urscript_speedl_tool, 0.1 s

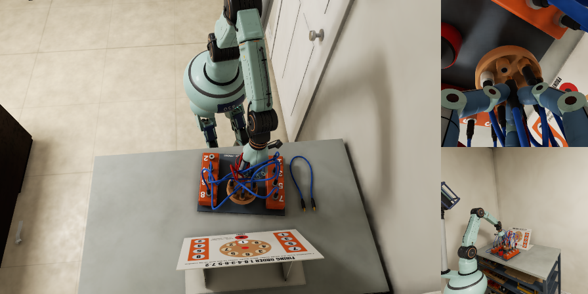R 110 1053 482, -6 97 -25, -7 -25 -96, 7, tips 0 -14 144, 8 7 142, -8 4 142. Base. Camera 1213, 0 87 49, 100 0 0

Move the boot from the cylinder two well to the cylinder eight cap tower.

speedl(in_tool([0.000, 0.000, 0.000, 0.00, 0.00, 0.00]), a=5)
rq_move(192)
set_thumb([0.000, 0.000, 0.000])
set_index([0.000, 0.000, 0.000])
set_middle([0.000, 0.000, 0.000])
set_base([0.000, 0.000, 0.00])
